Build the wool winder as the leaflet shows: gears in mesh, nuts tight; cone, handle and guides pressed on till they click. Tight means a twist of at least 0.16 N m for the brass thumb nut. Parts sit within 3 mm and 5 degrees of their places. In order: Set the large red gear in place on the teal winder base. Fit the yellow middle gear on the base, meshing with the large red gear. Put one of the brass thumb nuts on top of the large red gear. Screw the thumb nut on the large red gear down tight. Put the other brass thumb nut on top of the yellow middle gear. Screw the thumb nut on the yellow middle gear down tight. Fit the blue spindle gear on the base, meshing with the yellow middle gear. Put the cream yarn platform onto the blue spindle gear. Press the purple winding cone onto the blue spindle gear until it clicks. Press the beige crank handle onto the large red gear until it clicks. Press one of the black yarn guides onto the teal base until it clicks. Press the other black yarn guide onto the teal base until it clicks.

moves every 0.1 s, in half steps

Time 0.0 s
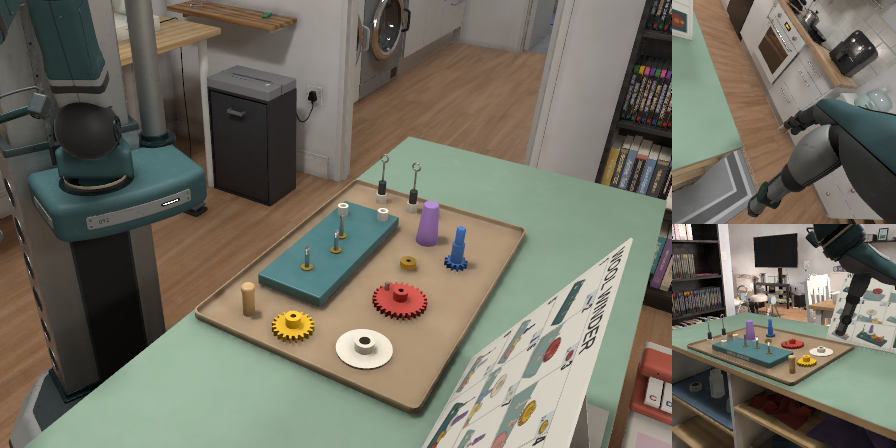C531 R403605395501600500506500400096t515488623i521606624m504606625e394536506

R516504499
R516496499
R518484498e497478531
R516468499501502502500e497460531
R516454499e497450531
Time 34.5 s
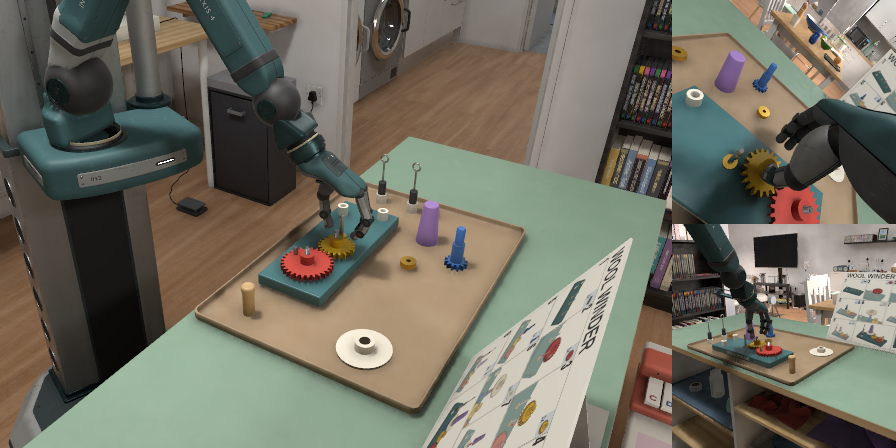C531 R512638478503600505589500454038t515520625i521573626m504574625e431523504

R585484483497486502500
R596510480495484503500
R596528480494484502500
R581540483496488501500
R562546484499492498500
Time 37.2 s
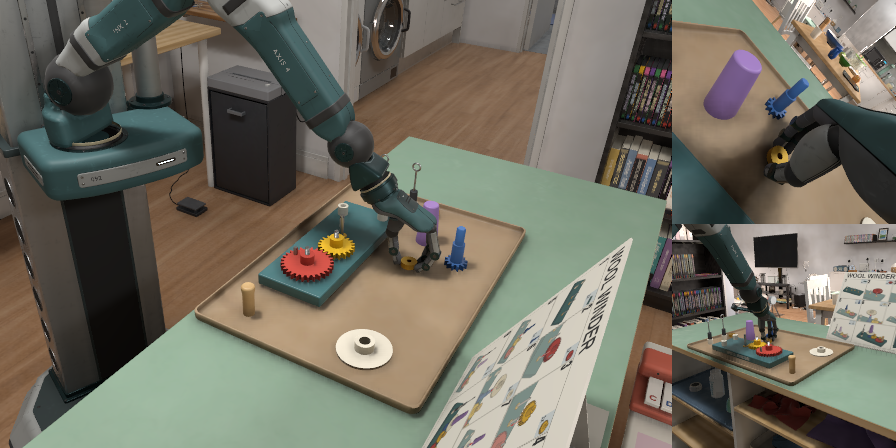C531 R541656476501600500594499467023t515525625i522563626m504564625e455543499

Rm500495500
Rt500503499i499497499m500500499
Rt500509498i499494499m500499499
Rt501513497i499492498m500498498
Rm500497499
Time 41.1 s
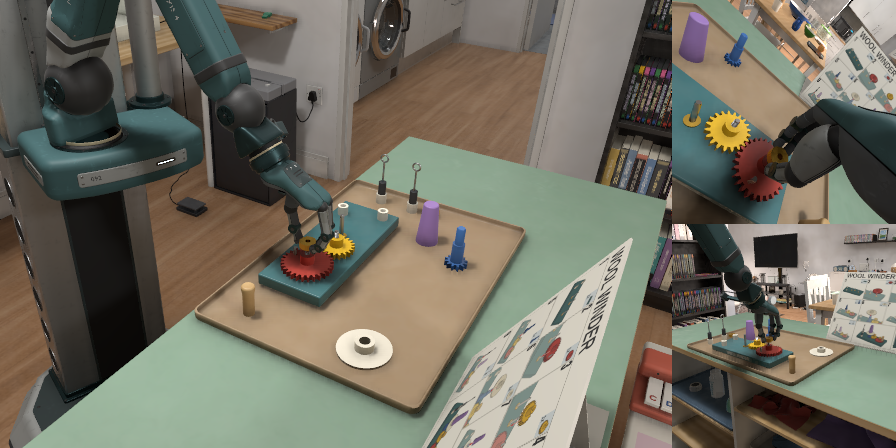C531 R496640465503600500584497445020t515527625i521562625m504562625e424520502

R497514488
R497510488
R498506489
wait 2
Rt501508498i500495498m500498499
Rt500503500i500498500m500499500
Rt500499500i500501500m500501500
Rt500497500i500503500m500504500
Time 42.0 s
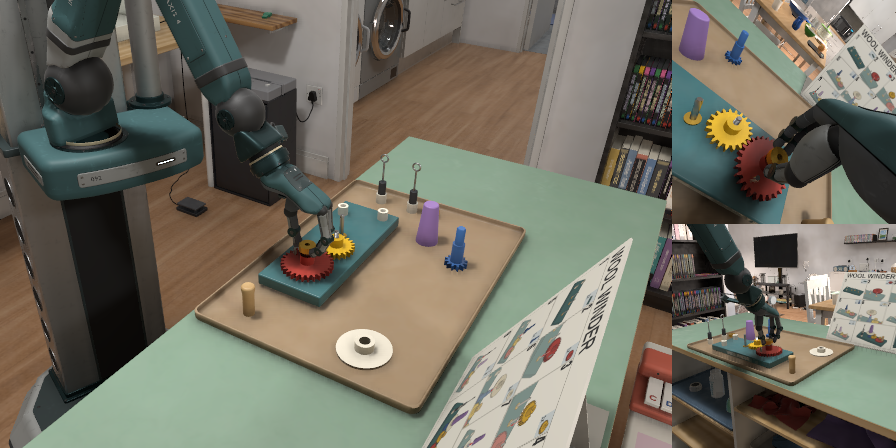C531 R496641465503600500584497445023t515524625i521562626m504563625e426521501

Rt500495500i500505500m500506500
R497504488t500492499i500511500m500510500
Rt500497500i500509500
hold
R496502491499498498500t501502500
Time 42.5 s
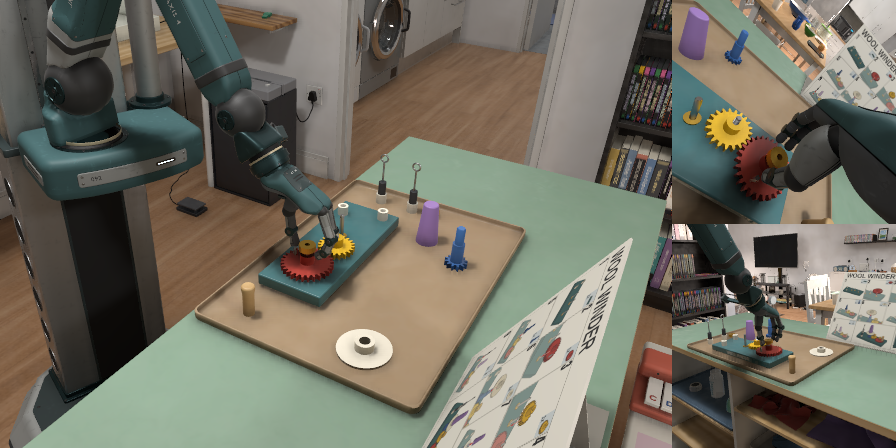C531 R496641464503600500584497445039t515519625i522573625m504573625e426521501

R494500492492498488500
R493496493484496477500
R489494495480496470500
R492496496480494470500
R504500492488496482500
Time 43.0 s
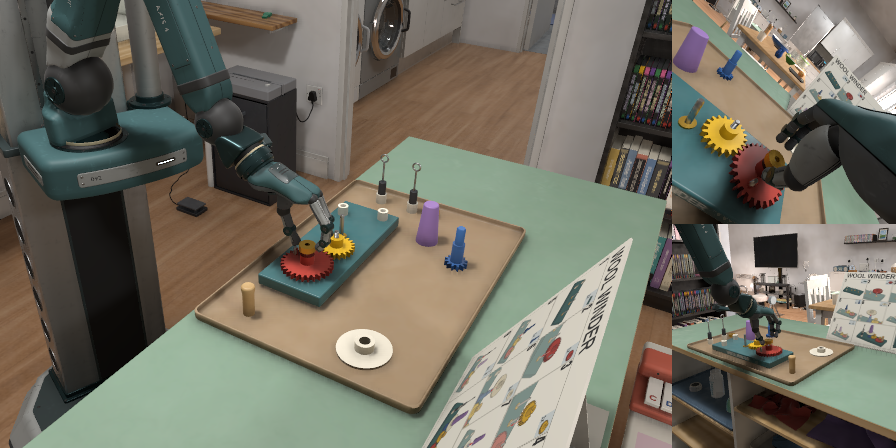C531 R496639465523596486582473450038t515520624i522573625m504573625e425521502

R516504489495496493500
R521504485
R519502482t500502500
R518502480t499505500
R518504480499498498500t499509499
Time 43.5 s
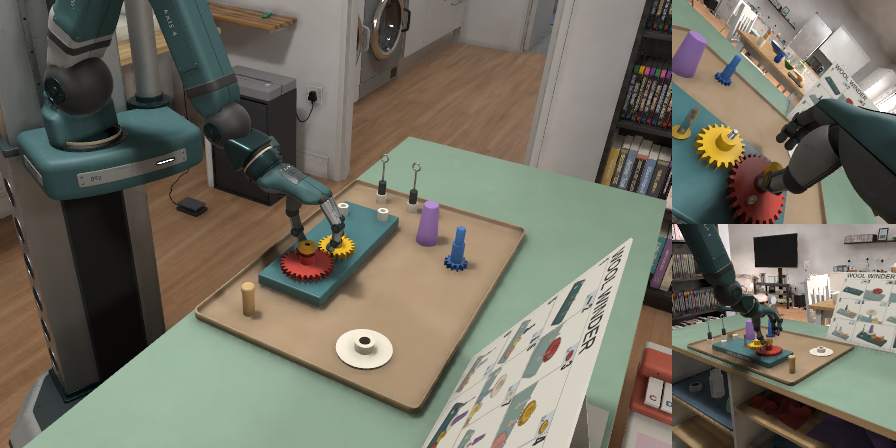C531 R501639464524596486583472452048t517511625i522573625m504573625e427522501

R520504479t498513499
R517504476t496516498
R515504473500500500500t493517498
R511504473t490515498
R505502475500500500500t488510498
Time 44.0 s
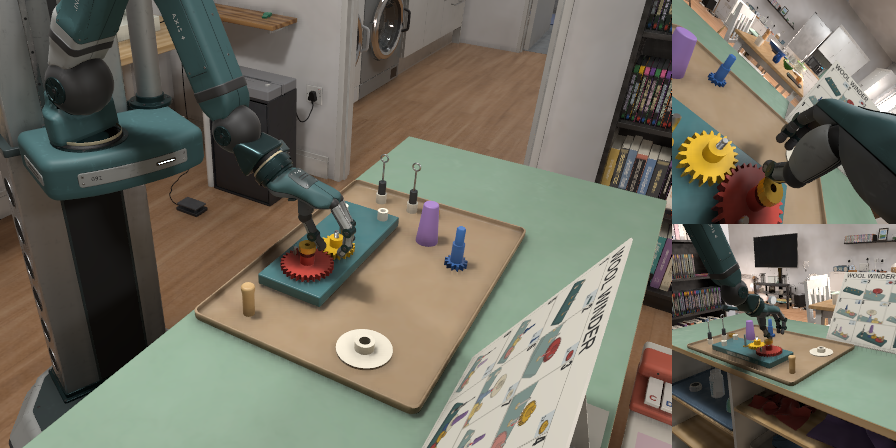C531 R505639461525596485582471451030t516529623i522573625m504573625e430523499

R499504477500502500500t491502499
R497504478t496498500
R495504479500502500500t501493501
R491502480t504492502
R486502483500502500500
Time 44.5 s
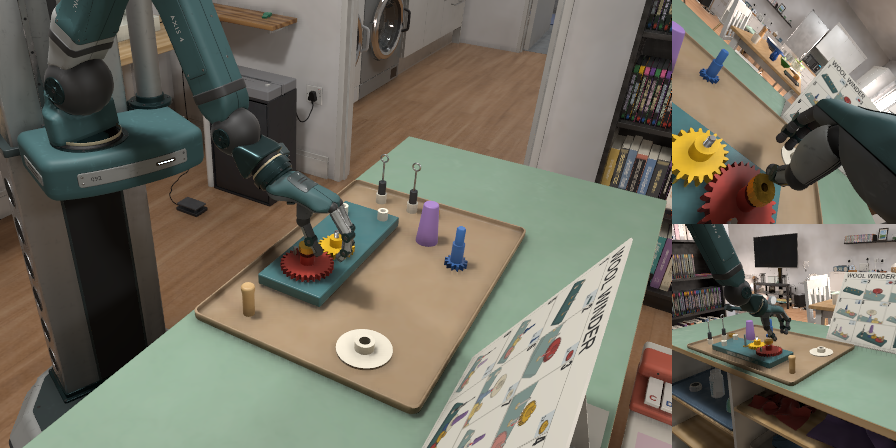C531 R504639458525596484581471450032t514526624i522573625m504573625e430524498

R483504485t502494501
R480504489500502500500t501492501
R478506493t500490501
R476506497t500489501
R476508500t500487502
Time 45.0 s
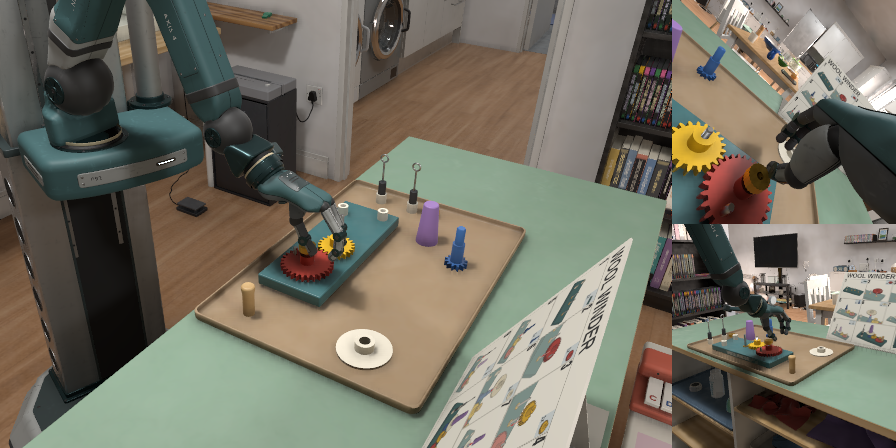C531 R501639458525595483581470449029t514529623i522573625m504573625e428523498

R476508504t501484502
R480508506t503482502
R481508508t506480502
R486510507503498501500t509480502
R491510508t512484502
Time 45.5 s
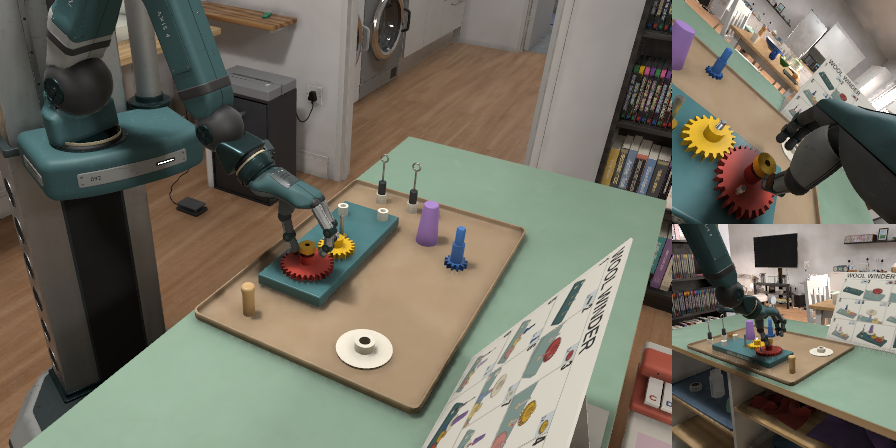C531 R498639461525596484581471449048t514510625i522573625m504573625e427522500

R498506504503498501500t509495501
R500502500500496500500t502505500
R504502499500496500500t497511499
R508504497t496512499
R510504493t497509499
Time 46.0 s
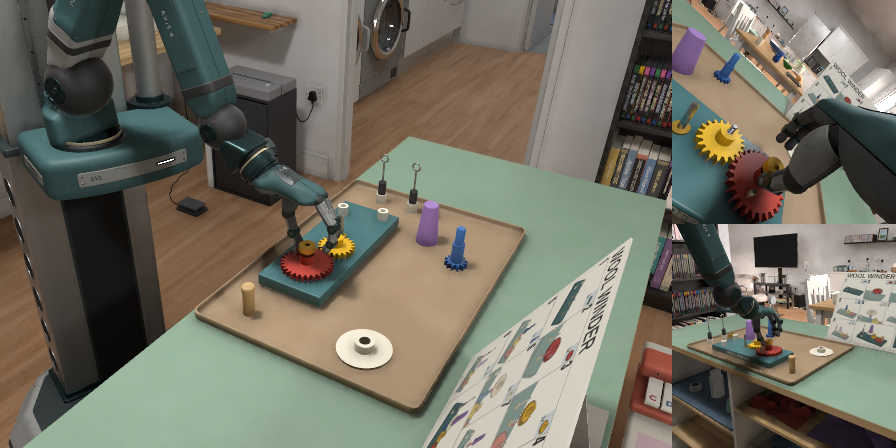C531 R499640464525596485582471451045t516513625i522573625m504573625e427522500

R513502491500498500500t498510499
R517502486t499511499
R519502482500498500500t499513499
R519502478t498516499
R517502476t495518498
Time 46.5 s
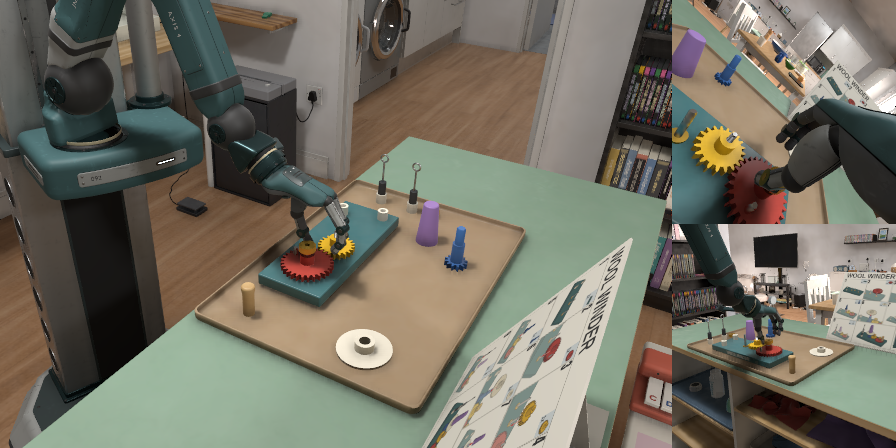C531 R503640464524596486583472452044t522515625i522573625m504573625e429523500

R515502473499500498500t492518498
R511502473t489515498
R505502475499500498500t489507498
R501502477t496498500
R497502478500502500500t501491501
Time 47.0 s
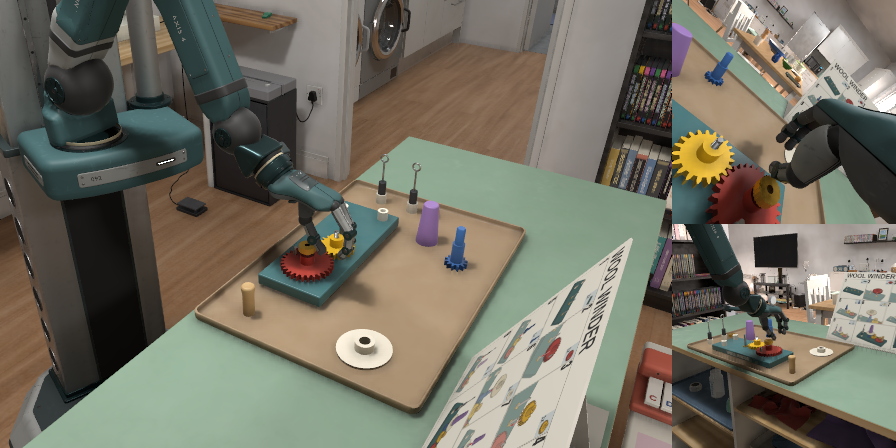C531 R505639460525596485582471451029t512530623i522573625m504573625e430524498

R492504478t503490502
R488504479500502500500
R486504483500502500500t502493501
R483504485t500492501
R480506489500502500500t499491501
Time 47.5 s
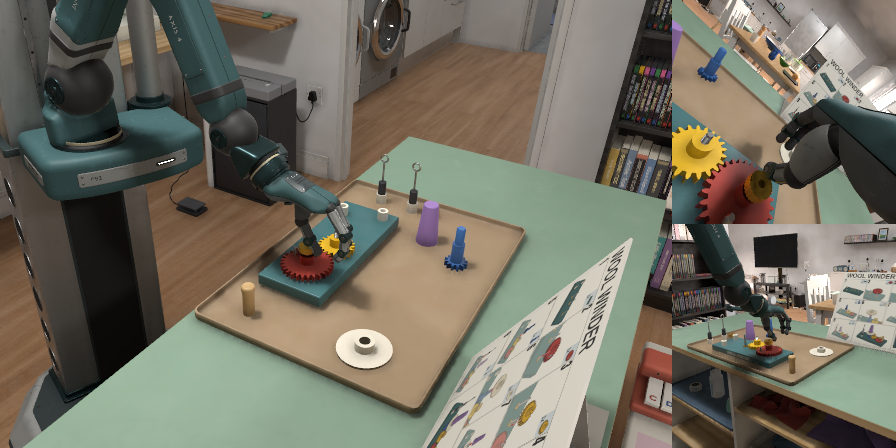C531 R503639457525596484581471449032t517527624i522573625m504573625e429524498

R478506493t498490501
R476506497t498488501
R476506500t499485501
R476508504t501484502
R478508508t504482502
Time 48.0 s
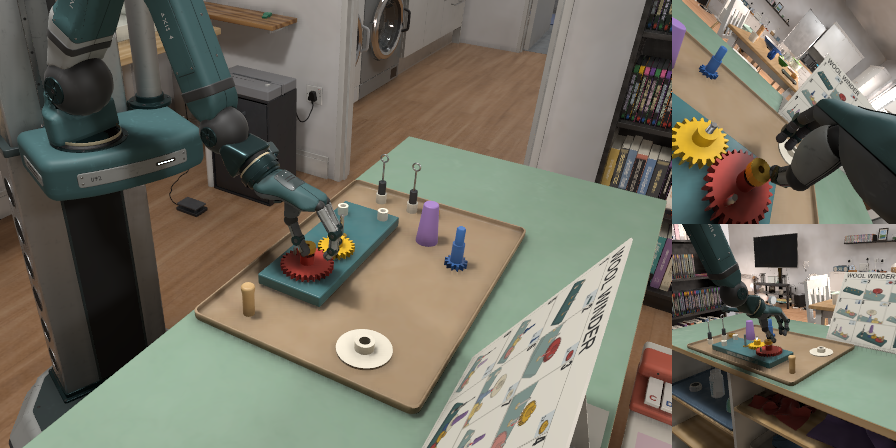C531 R499639459525595484581470449034t509525623i522573625m504573625e428522499

R483508507t507483502
R489508505503498501500t510487501
R494504502t510496500
R496504498t505501500
R495504493t500508500
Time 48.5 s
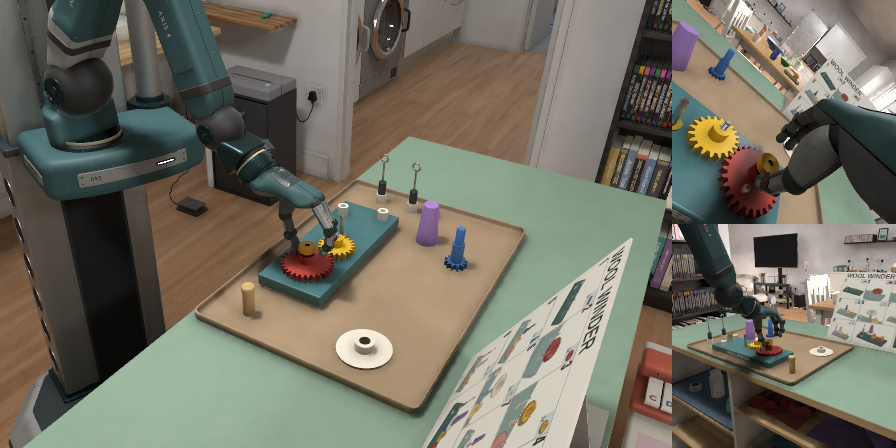C531 R498640462525596485581471449048t519510625i522573625m504573625e427522500

Rt497510500
Rt497510500
Rt497509499
Rt497510499
R499502488t497511499
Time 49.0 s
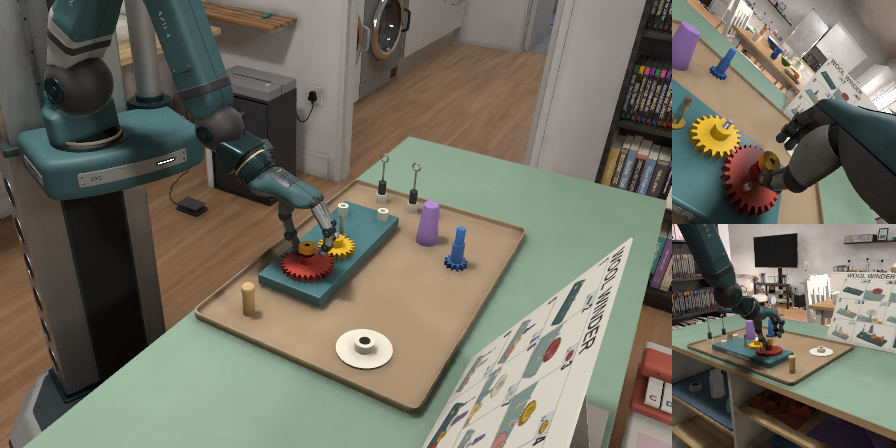C531 R497640462524596485581471449044t517515625i522573625m504573625e427522500

R502502492499498498500t497511499
R505502497499496498500t498512498
R508502497500496500500t498512498
R511500495t500513498
R516500491500496500500t502513498
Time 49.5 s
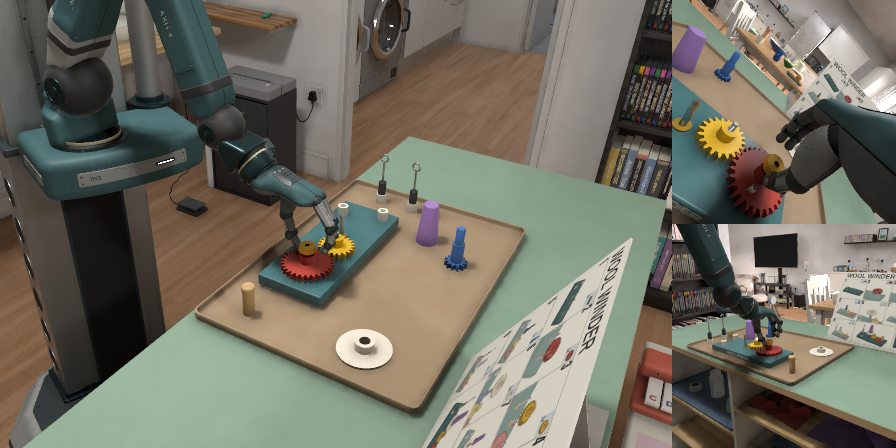C531 R498640464524596485582472451043t510516624i522573625m504573625e427522500

R519500489t504515498
R521500485t506517498
R521500481t505518498
R520502476t503520497
R519502475t498520497
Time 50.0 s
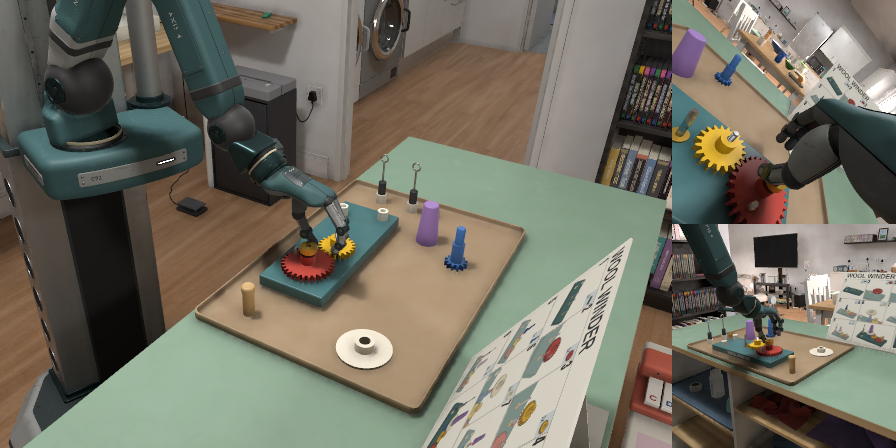C531 R503640463524596486583472452032t522526624i522573625m504573625e429523500

R514502474t494514497
R507502475499500498500t493504499
R504502478t497492502
R503502476500502500500t499488502
R496504476t500489502
